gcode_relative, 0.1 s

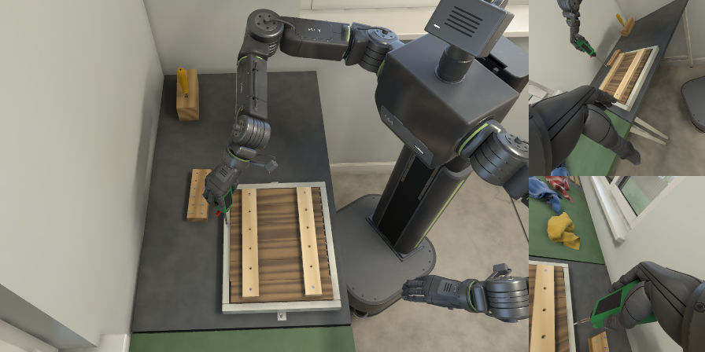R 611 -107 1048, 7 -2 -100, 97 24 7, 37, tips 5 5 104, 20 53 108, 2 56 109, -14 59 104, -28 45 92. L 332 342 1017, 0 0 -100, -50 87 0, 81, tips 13 10 103, 18 -89 104, 3 -90 105, -11 -90 102, -24 -88 86. Base. Camera 808 406 1993, -28 -46 -84, -85 53 0

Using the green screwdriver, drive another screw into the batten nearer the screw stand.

T1 G91 G1 X0.8 Y23.7 Z-0.2 A0.0 B0.0 C0.0 S22.0
